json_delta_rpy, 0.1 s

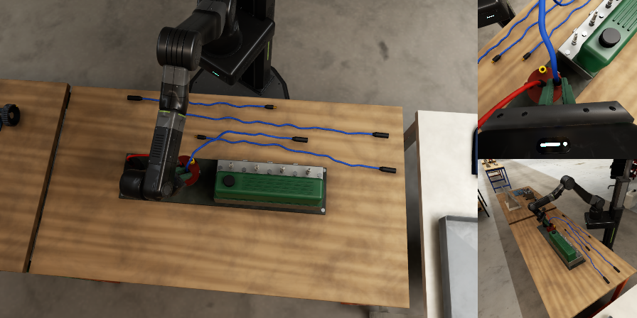R 575 256 161, -56 13 -82, 23 97 0, 14. Base. Camera 759 653 1434, -24 -21 -95, -59 81 -4

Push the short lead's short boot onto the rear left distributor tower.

{"arm": {"position": {"x": 0.8, "y": 0.7, "z": -1.1}, "rotation": {"roll": 0.3, "pitch": 0.3, "yaw": -0.5}, "grip": 0.00}}
